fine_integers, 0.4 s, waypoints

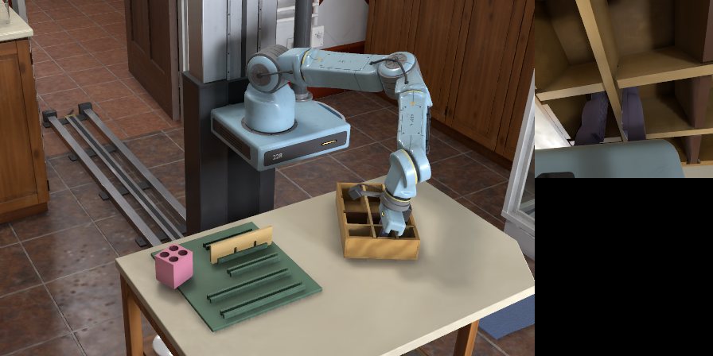R 662 -67 30, -13 -21 -97, -85 53 0, 16. Base. Camera 1752 -1091 1029, -73 47 -50, 53 85 3
66194,-6671,2968,14194,-25505,1820,1599,0,0,0

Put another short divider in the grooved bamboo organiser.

65950,-6552,5130,14190,-25511,1819,1600,-16,1,0
